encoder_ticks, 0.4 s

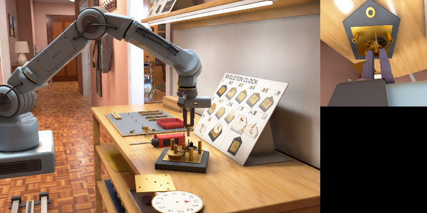R joints 33 45 12 76 -29 69 -107, 609 -270 130, 1 0 -100, 93 -36 1, 11. Torso joints 503. Base. Camera 171 -1254 387, 32 93 -19, 94 -33 0
2421,2563,2181,2915,1722,2838,825,11,503,0,0,2048

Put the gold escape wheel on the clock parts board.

2356,2500,2188,3016,1738,2794,922,0,504,0,0,2048
